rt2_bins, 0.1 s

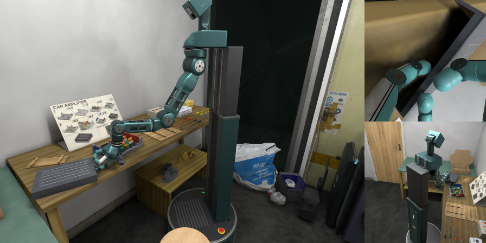R 646 177 859, 75 23 -62, 59 18 79, 10, tips 0 0 152, 17 10 113, -17 10 113. Base. Camera 389 1072 1422, -20 -91 -35, -98 22 0

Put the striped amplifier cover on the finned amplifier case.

0 134 128 128 128 128 128 238 128 128 128 128 128 128 128 128 128 128 128 128
